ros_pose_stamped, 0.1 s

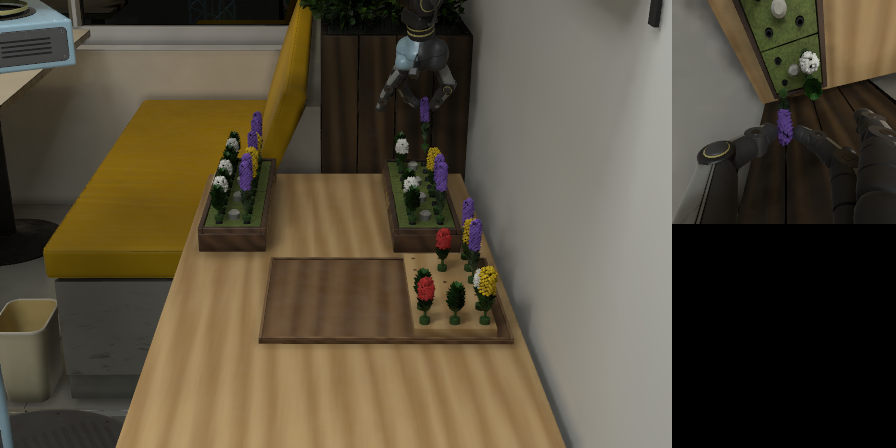R 981 -27 206, 27 23 -93, -66 75 0, 19, tips 0 -21 175, 30 99 175, 0 21 178, -30 94 176. Base. Camera -224 -1707 780, 46 80 -39, 87 -50 0
pose: {position: {x: 0.9812, y: -0.0268, z: 0.2061}, orientation: {x: -0.345, y: 0.921, z: 0.062, w: 0.170}}
gripper: {position: 0.0192}
thumb: {thumb_x: 0.0000, thumb_y: -0.0214, thumb_z: 0.1753}
index: {index_x: 0.0303, index_y: 0.0990, index_z: 0.1749}
middle: {middle_x: 0.0000, middle_y: 0.0212, middle_z: 0.1777}
ring: {ring_x: -0.0303, ring_y: 0.0944, ring_z: 0.1763}
base: {forward: 0.0000, left: 0.0000, turn_left: 0.000}

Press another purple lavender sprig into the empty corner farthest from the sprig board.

pose: {position: {x: 0.9812, y: -0.0269, z: 0.2064}, orientation: {x: -0.344, y: 0.921, z: 0.062, w: 0.170}}
gripper: {position: 0.0042}
thumb: {thumb_x: 0.0000, thumb_y: -0.0137, thumb_z: 0.1722}
index: {index_x: 0.0303, index_y: 0.0952, index_z: 0.1760}
middle: {middle_x: 0.0000, middle_y: 0.0060, middle_z: 0.1726}
ring: {ring_x: -0.0303, ring_y: 0.0941, ring_z: 0.1764}
